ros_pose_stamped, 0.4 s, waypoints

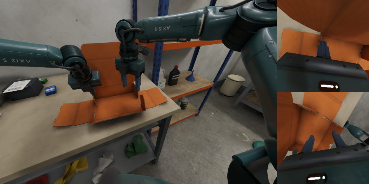R 471 -74 977, 0 0 -100, -73 -68 0, 60. L 540 107 932, 43 3 -90, 6 -100 0, 0. Base. Camera 113 -21 1214, 78 -19 -60, -24 -97 0
right_pose: {position: {x: 0.4715, y: -0.0740, z: 0.9771}, orientation: {x: 0.916, y: -0.400, z: 0.000, w: 0.002}}
right_gripper: {position: 0.0603}
left_pose: {position: {x: 0.5403, y: 0.1075, z: 0.9316}, orientation: {x: -0.974, y: -0.028, z: -0.223, w: 0.007}}
left_gripper: {position: 0.0000}
base: {forward: 0.0000, left: 0.0000, turn_left: 0.000}

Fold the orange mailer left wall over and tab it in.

right_pose: {position: {x: 0.4471, y: -0.1031, z: 0.9726}, orientation: {x: 0.801, y: -0.598, z: -0.001, w: 0.002}}
left_pose: {position: {x: 0.5420, y: 0.1087, z: 0.9232}, orientation: {x: -0.975, y: -0.028, z: -0.220, w: 0.008}}
base: {forward: 0.0000, left: 0.0001, turn_left: 0.000}
